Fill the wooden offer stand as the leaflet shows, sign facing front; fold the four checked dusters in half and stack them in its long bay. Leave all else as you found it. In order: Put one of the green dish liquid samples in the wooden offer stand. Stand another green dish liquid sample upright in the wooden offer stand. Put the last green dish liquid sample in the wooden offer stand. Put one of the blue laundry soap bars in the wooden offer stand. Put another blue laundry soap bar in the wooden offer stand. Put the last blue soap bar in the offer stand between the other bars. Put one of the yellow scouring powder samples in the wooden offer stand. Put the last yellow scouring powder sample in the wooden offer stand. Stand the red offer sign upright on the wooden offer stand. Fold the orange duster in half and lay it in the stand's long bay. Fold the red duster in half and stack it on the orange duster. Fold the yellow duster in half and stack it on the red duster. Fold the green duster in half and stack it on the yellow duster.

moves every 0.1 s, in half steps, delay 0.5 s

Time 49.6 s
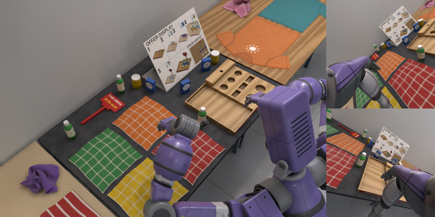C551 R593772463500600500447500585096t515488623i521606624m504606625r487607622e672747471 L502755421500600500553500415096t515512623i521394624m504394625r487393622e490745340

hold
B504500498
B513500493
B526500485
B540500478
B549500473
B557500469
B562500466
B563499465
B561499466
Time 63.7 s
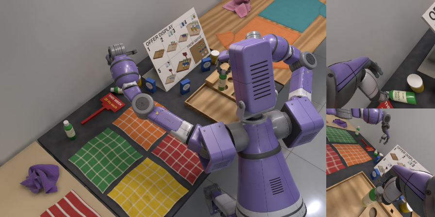C551 R567764524500600499408500538015t515531624i524562626m506560625r490543556e656751518 L433774541500600500548500413052t515487624i524420625m506420625r490460566e472748455

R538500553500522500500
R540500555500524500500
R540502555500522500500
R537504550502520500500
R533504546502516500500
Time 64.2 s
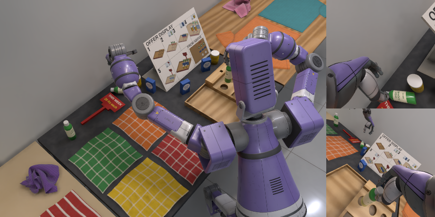C551 R577765538500600500417500555015t515531625i524562626m506560625r490543556e663752516 L433773541500600500548500413052t515487624i524420625m506420625r490460566e472748455

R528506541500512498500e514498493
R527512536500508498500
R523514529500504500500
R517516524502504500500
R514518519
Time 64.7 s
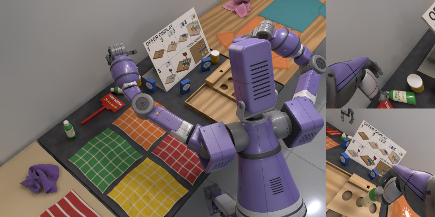C551 R588766554500600500431500573015t515531625i524562626m506560625r490543556e667753514 L433773541500600500548500413052t515487624i524420625m506420625r490460566e472748455

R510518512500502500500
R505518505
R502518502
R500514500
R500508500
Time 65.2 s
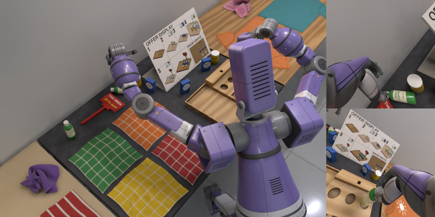C551 R595769564500600500437500577015t515531625i524562626m506560625r490543556e669754513 L433773541500600500548500413052t515487624i524420625m506420625r490460566e473749455

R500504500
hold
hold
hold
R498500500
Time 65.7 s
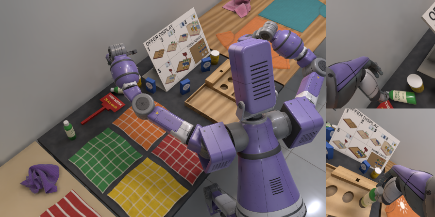C551 R597774565500600500437500578015t515531625i524562626m506560625r490543556e671756512 L433773541500600500548500413052t515487624i524420625m506420625r490460566e473749455

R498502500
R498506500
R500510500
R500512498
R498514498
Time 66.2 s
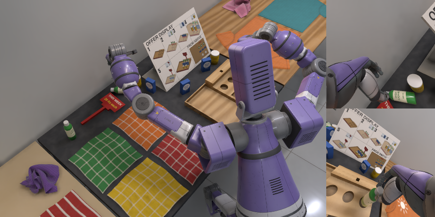C551 R597774565500600500437500578015t515531625i524562626m506560625r490543556e671757512 L433773541500600500548500413052t515487624i524420625m506420625r490460566e473749455

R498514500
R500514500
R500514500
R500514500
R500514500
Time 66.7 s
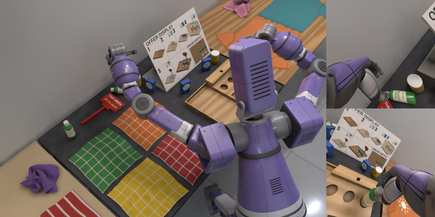C551 R596777565500600500437500578015t515531625i524562626m506560625r490543556e671758512 L433773541500600500548500413052t515487624i524420625m506420625r490460566e473749455

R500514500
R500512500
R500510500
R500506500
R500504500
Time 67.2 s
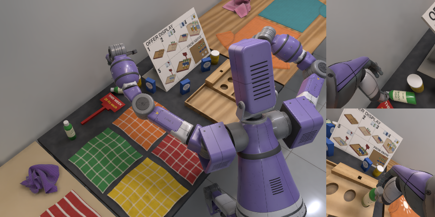C551 R596781565500600500437500578015t515531625i524562626m506560625r490543556e672759512 L433773541500600500548500413052t515487624i524420625m506420625r490460566e473749455

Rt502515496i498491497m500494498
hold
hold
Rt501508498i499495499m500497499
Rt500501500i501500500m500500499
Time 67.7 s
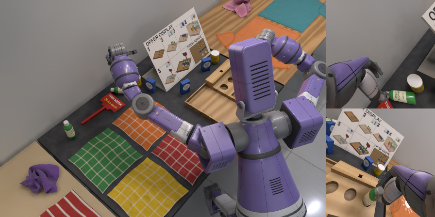C551 R596784565500600500437500578015t515531625i524562626m506560625r490543556e673761511 L433773541500600500548500413052t515487624i524420625m506420625r490460566e473749455

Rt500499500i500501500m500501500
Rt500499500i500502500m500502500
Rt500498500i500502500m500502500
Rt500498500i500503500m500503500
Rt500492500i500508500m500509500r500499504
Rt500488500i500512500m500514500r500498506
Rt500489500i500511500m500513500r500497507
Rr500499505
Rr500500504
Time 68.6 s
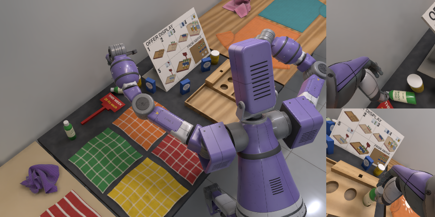C551 R596784565500600500437500578020t515528625i524565626m506562625r490543556e673761511 L433773541500600500548500413052t515487624i524420625m506420625r490460566e473749455

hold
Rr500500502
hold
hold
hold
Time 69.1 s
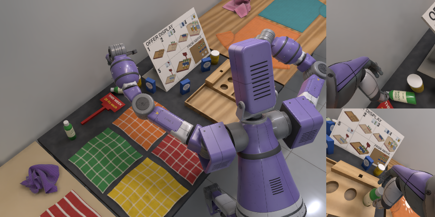C551 R596784565500600500437500578047t515516625i524578626m506578625r490540563e673761511 L433773541500600500548500413052t515487624i524420625m506420625r490460566e473749455

R500496500
R500492500
R500484500
R500478500
R500472500
R500468500
R502466500
R505466503
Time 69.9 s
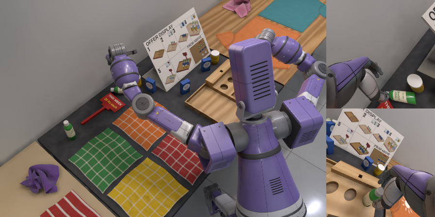C551 R596783565500600500437500578048t515515625i524578626m506578625r490540566e672761511 L433773541500600500548500413052t515487624i524420625m506420625r490460566e473749455

R510466510
R517468516
R524470521
R529472526
R532476531500502500500
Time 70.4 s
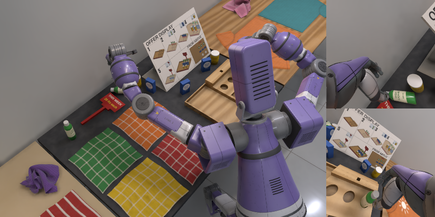C551 R596776565500600500437500578048t515515625i524578626m506578625r490540566e671758512 L433773541500600500548500413052t515487624i524420625m506420625r490460566e473749455

R534482534500504500500
R535488536500506500500
R535494536500508500500
R532496535502508500500
R525496528502508498500
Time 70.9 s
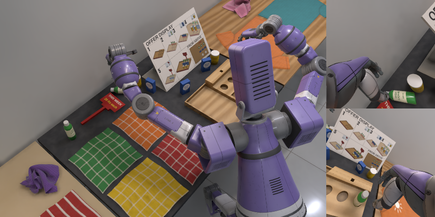C551 R602767570500600500437500578048t515515625i524578626m506578625r490540566e670754513 L433773541500600500548500413052t515487624i524420625m506420625r490460566e473749455

R518496520
R512498513500502500500
R505500505500502500500
R502500502
hold
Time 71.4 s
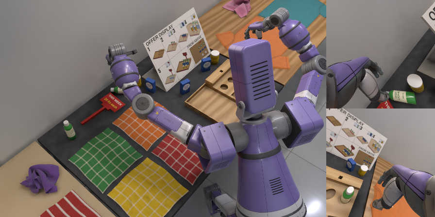C551 R610764579500600499441500581048t515515625i524578626m506578625r490540566e669753513 L433773541500600500548500413052t515487624i524420625m506420625r490460566e473749455

hold
hold
Lt500503501i499496501m500505498
Lt500510501i497488501m499518489
Lt500519500i494481500m499531471
